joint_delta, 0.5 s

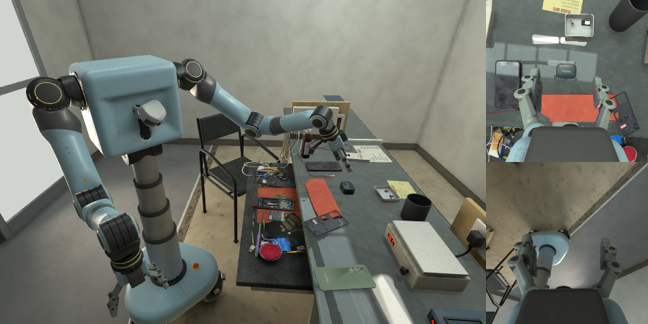R joints 30 0 86 0 -115 0, 514 -241 96, -1 0 -100, 0 -100 0, 104. L joints 34 36 80 12 -88 38, 579 587 204, 36 40 -85, 75 -66 1, 86. Torso joints 469. Camera 1007 -306 732, -66 56 -49, 65 76 -1

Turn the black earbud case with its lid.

R499501508501503500500 L497507513508499507500 T450
